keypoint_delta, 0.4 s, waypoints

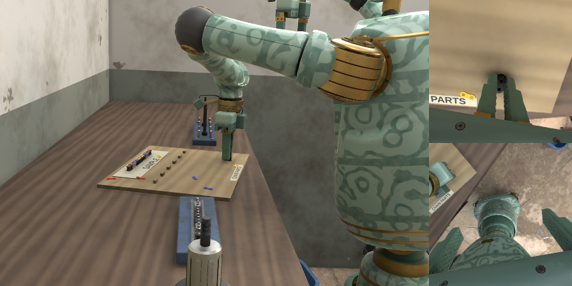R 212 33 1344, 0 100 0, 59 0 81, 110. L 49 329 1247, -1 100 0, 31 0 95, 11. Camera 1205, 1 23 97, 100 -5 0

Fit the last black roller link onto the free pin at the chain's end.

R500500500499500500501500499 L497469485499500497502500506
